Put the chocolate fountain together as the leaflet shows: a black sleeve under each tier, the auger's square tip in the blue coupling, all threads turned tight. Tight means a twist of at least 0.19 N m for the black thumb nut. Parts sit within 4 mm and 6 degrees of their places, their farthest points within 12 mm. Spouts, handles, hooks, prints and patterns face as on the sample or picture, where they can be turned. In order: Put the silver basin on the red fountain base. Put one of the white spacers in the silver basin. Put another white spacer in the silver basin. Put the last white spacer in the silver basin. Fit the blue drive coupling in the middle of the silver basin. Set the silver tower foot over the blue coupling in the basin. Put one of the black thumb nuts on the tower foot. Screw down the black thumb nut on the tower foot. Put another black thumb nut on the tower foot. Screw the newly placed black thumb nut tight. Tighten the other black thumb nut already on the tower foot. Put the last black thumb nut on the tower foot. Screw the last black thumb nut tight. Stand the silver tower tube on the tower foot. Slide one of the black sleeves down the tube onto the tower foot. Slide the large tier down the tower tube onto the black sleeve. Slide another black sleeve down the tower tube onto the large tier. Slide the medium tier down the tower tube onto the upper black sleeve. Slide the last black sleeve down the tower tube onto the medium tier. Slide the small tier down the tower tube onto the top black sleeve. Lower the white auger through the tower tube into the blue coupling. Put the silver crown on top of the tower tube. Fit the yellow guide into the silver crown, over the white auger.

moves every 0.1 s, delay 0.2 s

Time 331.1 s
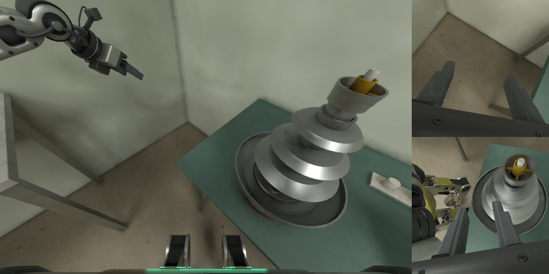C549 R571509270441579518530500595031e631526232 L437555366526576559591500459064e385522272 E500549

E391469
E390469
E409474
E442483
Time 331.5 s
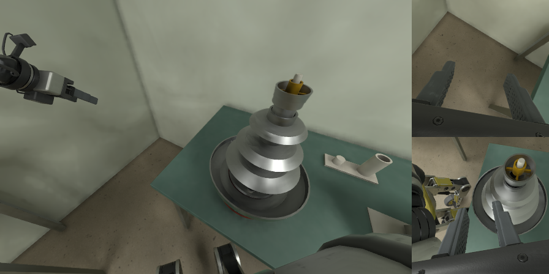C544 R555511288439579500500500600031e623528270 L398557339507576564599500488064e377524234 E482543

hold
hold
hold
hold
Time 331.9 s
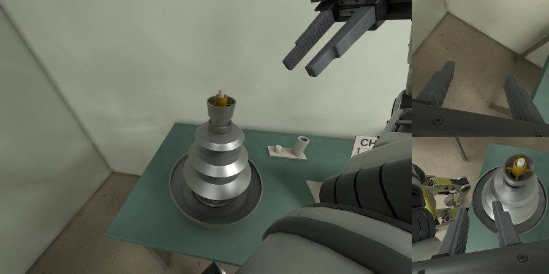C539 R533513301442579481469500595031e604530305 L368559300487576563598500520064e381526194 E464538

hold
hold
hold
hold
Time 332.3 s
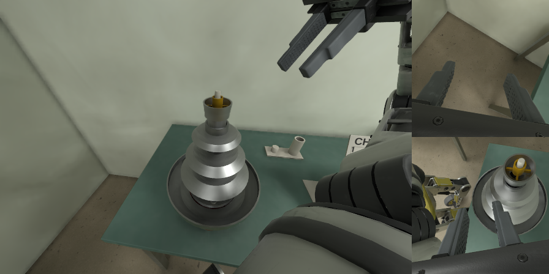C538 R532513301442579480468500595031e603530306 L367559299486576563598500521064e381527193 E463538

hold
hold
hold
hold
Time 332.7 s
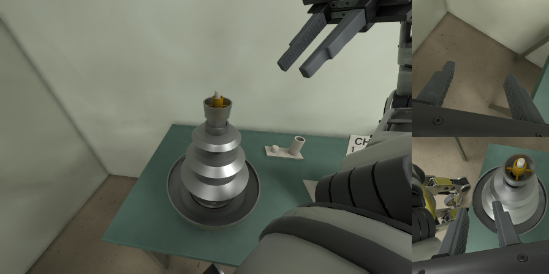C538 R532513301442579480468500595031e603530306 L367559299486576563598500521064e381527193 E463538

done
